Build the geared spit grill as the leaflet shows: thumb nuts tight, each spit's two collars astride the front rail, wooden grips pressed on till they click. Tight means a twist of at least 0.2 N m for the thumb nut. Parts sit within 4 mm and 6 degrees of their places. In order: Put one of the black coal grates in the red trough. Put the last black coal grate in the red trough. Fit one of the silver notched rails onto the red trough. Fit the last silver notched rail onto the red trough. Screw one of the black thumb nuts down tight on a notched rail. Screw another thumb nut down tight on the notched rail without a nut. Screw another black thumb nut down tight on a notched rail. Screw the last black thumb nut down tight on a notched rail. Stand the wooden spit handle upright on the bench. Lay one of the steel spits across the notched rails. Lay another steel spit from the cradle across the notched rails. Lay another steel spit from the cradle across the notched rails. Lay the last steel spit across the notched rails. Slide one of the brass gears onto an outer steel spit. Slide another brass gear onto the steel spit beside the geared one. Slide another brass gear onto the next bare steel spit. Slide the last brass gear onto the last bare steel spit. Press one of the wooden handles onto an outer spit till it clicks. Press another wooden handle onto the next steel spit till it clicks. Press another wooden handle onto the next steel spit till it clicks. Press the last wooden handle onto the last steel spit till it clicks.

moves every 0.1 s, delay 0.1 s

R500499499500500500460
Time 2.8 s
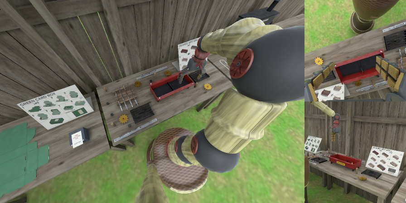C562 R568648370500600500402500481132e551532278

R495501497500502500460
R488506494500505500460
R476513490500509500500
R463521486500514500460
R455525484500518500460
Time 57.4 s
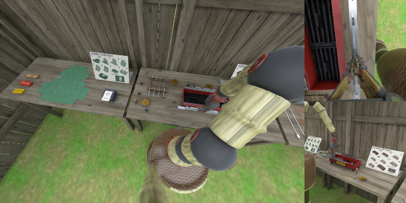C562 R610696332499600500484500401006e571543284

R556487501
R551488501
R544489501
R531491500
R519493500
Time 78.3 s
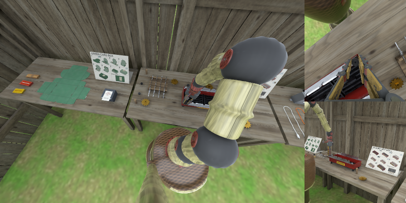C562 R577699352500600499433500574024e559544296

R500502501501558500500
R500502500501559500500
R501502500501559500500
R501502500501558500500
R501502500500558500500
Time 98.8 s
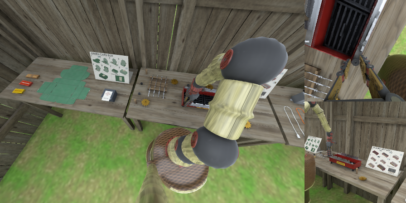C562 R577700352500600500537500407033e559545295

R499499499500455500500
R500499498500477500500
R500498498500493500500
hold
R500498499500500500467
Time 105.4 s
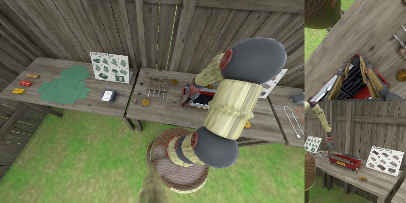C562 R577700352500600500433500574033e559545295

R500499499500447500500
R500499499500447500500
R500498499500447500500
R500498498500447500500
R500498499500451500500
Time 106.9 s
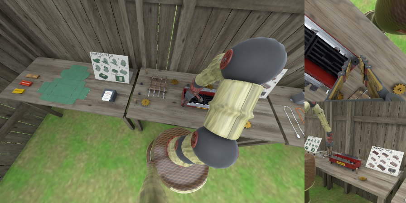C562 R577700352500600500416500445026e559545295

hold
R500498499500504500500
R500498499500522500500
R500498499500542500500
R500498499500553500500
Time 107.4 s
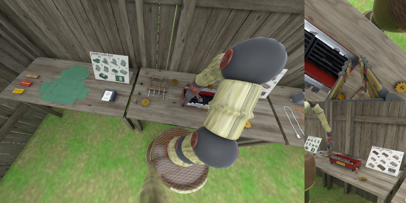C562 R577700352500600500410500456025e559545295

R499498499500556500500
R499498499500556500500
R499498499500556501500
R499498499500556501500
R499498499500557500500
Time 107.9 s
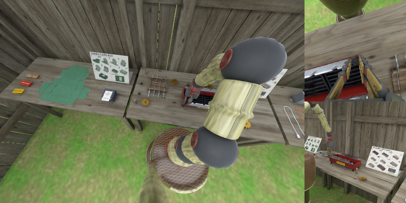C562 R577700352500600500413500549025e559545295

R499498499500557500500
R498498500501556500500
R498498500501556500500
R498498500501556501500
R499498500501556501500
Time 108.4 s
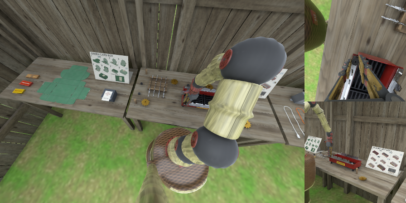C562 R576700352501600500493500600025e558545295

R499498501501556500500
R499498501500557500500
R500498501501553500500
R501498500501535500500
R500498499501515500500
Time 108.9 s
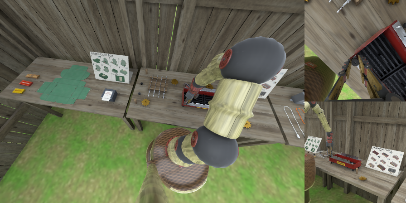C562 R577700352500600499579500562025e559545295

hold
hold
R500498499500515500500
R500498499500526500500
R500498499500522500500
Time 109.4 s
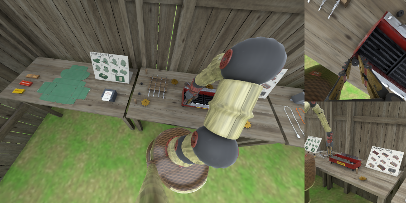C562 R576700352500600500589500546024e559545295

hold
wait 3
R500498498
hold
hold
R500498497500515500500
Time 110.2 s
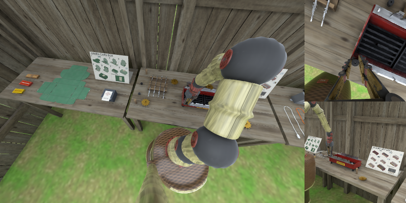C562 R576700352500600500596500529025e559545295

R500498497500526500500
R500498498500522500500
hold
hold
hold
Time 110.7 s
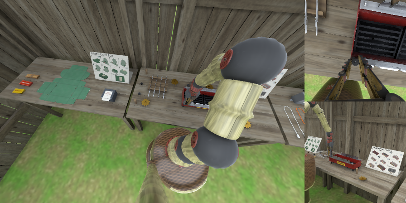C562 R577700351500600500600500504024e559545295

R500498500500501500510
R500498500500501500509
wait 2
R500498499
hold
R500498498500489500500
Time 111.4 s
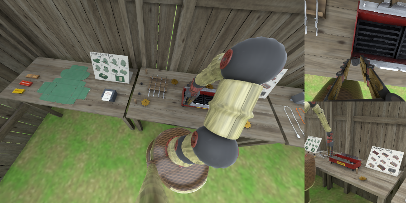C562 R576700352500600500600500503033e559545295

R500498498500470500500
R500499499500456500500
R500499499501450500500
R500499499501449500500
R500498498500449500500
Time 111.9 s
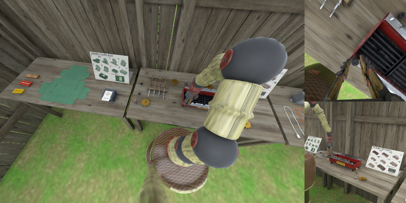C562 R577700352500600500579500561033e559545295

R499498499500450500500
R499499499500450500500
R500499499500450500500
R500499499500449499500
R500498499500449499500
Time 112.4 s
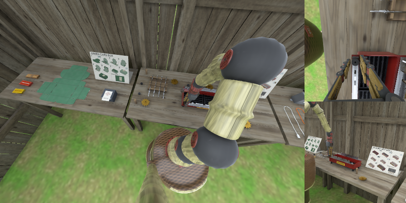C562 R577700352500600500502500600033e559545295

R499498499500450500500
R500498499500450500500
R500499499500450500500
R500499499500460500500
R500499499500479500500
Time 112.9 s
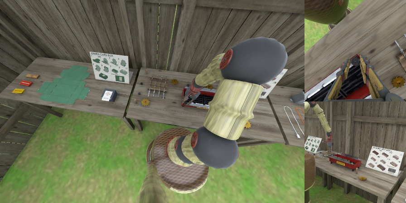C562 R576700352500600500423500564033e559545295

hold
hold
R500498499500500500467
hold
hold
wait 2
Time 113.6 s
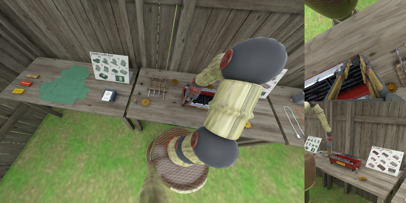C562 R577700352500600500417500555031e559545295

hold
hold
hold
R499499499500508500500
R499499499500521500500
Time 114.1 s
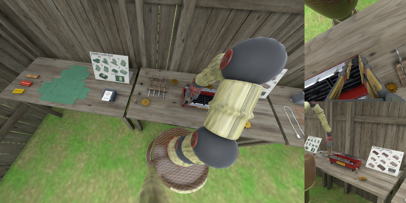C562 R577700352500600500417500556024e559545295

R499499499500524500500
R499499499501515500500
hold
hold
R499498500500515501500
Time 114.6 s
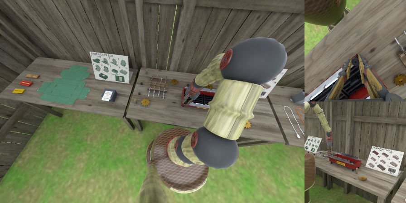C562 R577700352500600500433500574024e559545295

R499498500500527501500
R500498500500522500500
R500498500501510500500
hold
hold
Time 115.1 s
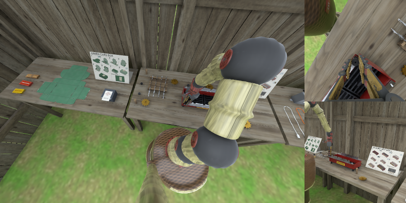C562 R577700351500600499453500588024e559545295

R500498500501514500500
R500498500501526500500
R501498500500522500500
hold
hold
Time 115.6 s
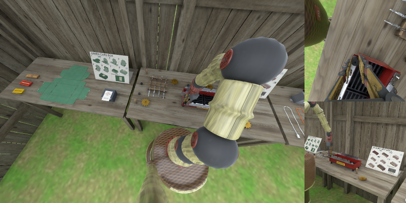C562 R577700352500600500475500597025e559545295

hold
R500498499501501499511
hold
R500498499500501500500
hold
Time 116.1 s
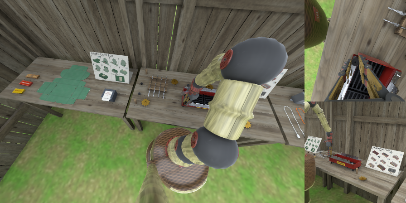C562 R577700352500600500477500597026e559545294

hold
hold
hold
hold
R500493499
R499487499
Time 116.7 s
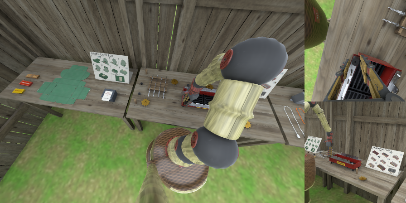C562 R577700351500600500478500597036e559545295

R495479501
R489477503
R475486510
R460499517
R450507521
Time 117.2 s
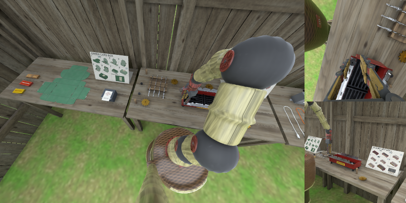C562 R569692355500600500478500597036e555541291

R447507523
R446507522
R446507522501499501514
R447507522501493501500
R447507523501486501500
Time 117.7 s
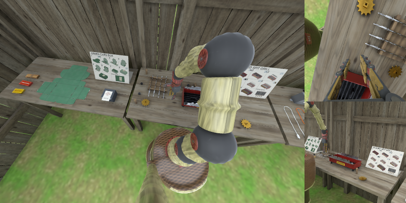C562 R543697366501600500476501597036e546545300

R447507523501477501500
R446508522500471501500
R447507522500468501500
R447507523500468502500
R447507523501467502500
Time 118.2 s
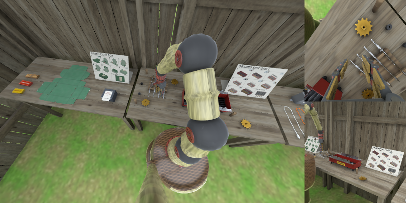C562 R516701378502600500437501577050e534551310

R448508523501467501500
R448507523501467501500
R448507523500468501500
R448507523500468501500
R449507522500468501500
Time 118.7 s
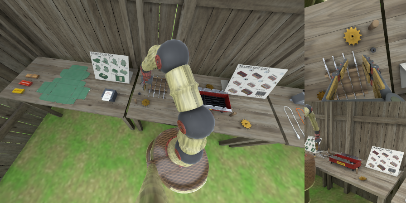C562 R489705390501600500405501531050e520561320

R453506521501470501500
R460505517501475501500
R472503512501482501500
R483501507500489501500
R493499503500494501500
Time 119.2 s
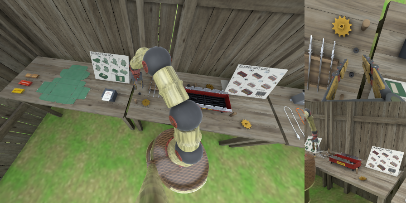C563 R469708398501600500401501488050e508571326

hold
R502498499501500501500
hold
hold
hold
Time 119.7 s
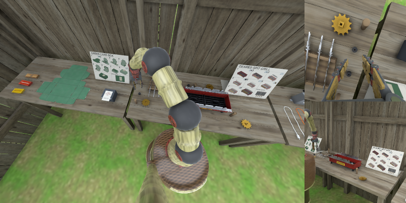C563 R467708399500600500401500485050e507572327

hold
R501498500
R502498500
R502498500
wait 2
R502506492500506500500
R504515485500512500500
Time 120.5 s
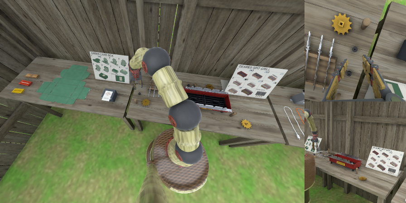C563 R467708399500600500401500485050e507572327

R505523481500517500500
R504525483500518501500
R503527488500513501500
R502525494500507500500
R502518498
